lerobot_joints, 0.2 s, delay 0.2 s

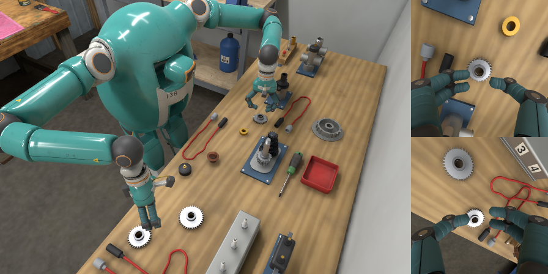R joints 43 92 -33 115 83 -79 76, 423 -413 112, 22 -5 -97, 75 -62 20, 31, tips 0 -25 129, 12 23 131, -12 24 131. L joints 60 66 -52 121 -103 86 -89, 401 206 56, 10 -9 -99, -90 -42 -5, 31, tips 0 25 129, 12 -23 131, -12 -24 130. Torso joints 481. Base. Camera 753 -599 818, -42 53 -74, 78 63 0
{"right_j1.pos": 43.0, "right_j2.pos": 91.8, "right_j3.pos": -33.5, "right_j4.pos": 114.7, "right_j5.pos": 83.2, "right_j6.pos": -78.8, "right_j7.pos": 76.0, "right_grip.pos": 25, "right_thumb_x.pos": 0.0, "right_thumb_y.pos": -24.9, "right_thumb_z.pos": 129.4, "right_index_x.pos": 11.5, "right_index_y.pos": 23.3, "right_index_z.pos": 130.9, "right_middle_x.pos": -11.5, "right_middle_y.pos": 23.6, "right_middle_z.pos": 130.9, "left_j1.pos": 60.5, "left_j2.pos": 66.0, "left_j3.pos": -51.8, "left_j4.pos": 121.5, "left_j5.pos": -102.5, "left_j6.pos": 86.0, "left_j7.pos": -89.4, "left_grip.pos": 25, "left_thumb_x.pos": 0.0, "left_thumb_y.pos": 24.7, "left_thumb_z.pos": 129.2, "left_index_x.pos": 11.5, "left_index_y.pos": -23.2, "left_index_z.pos": 130.5, "left_middle_x.pos": -11.5, "left_middle_y.pos": -23.7, "left_middle_z.pos": 130.3, "t1.pos": 481.0, "forward.pos": 0.0, "left.pos": 0.0, "turn_left.pos": 0.0}

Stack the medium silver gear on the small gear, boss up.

{"right_j1.pos": 31.5, "right_j2.pos": 98.4, "right_j3.pos": -33.5, "right_j4.pos": 109.1, "right_j5.pos": 94.4, "right_j6.pos": -69.0, "right_j7.pos": 65.2, "right_grip.pos": 25, "right_thumb_x.pos": 0.0, "right_thumb_y.pos": -24.7, "right_thumb_z.pos": 129.5, "right_index_x.pos": 11.5, "right_index_y.pos": 23.4, "right_index_z.pos": 130.8, "right_middle_x.pos": -11.5, "right_middle_y.pos": 22.9, "right_middle_z.pos": 130.7, "left_j1.pos": 60.5, "left_j2.pos": 66.0, "left_j3.pos": -51.8, "left_j4.pos": 121.4, "left_j5.pos": -102.5, "left_j6.pos": 86.1, "left_j7.pos": -89.4, "left_grip.pos": 25, "left_thumb_x.pos": 0.0, "left_thumb_y.pos": 25.0, "left_thumb_z.pos": 130.0, "left_index_x.pos": 11.5, "left_index_y.pos": -23.2, "left_index_z.pos": 130.3, "left_middle_x.pos": -11.5, "left_middle_y.pos": -23.6, "left_middle_z.pos": 130.6, "t1.pos": 480.9, "forward.pos": 0.0, "left.pos": 0.0, "turn_left.pos": 0.0}
